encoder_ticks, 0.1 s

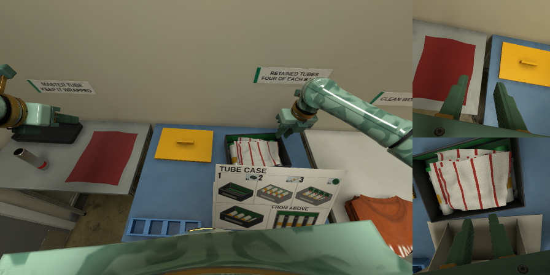R joints 44 53 -53 95 97 -100 65, 447 -323 253, 6 9 -99, -2 -100 -9, 22. L joints 32 80 -36 123 84 -71 50, 445 365 404, 56 -13 -82, -20 -98 1, 36. Torso joints 557. Base. Camera 90 -5 765, 58 -5 -81, -8 -100 0
2549,2651,1440,3124,3153,911,2786,22,2417,2959,1643,3444,2999,1246,2622,36,557,0,0,2048

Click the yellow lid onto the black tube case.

2600,2628,1396,3145,3191,812,2882,22,2417,2958,1643,3444,3000,1245,2622,36,557,0,0,2048
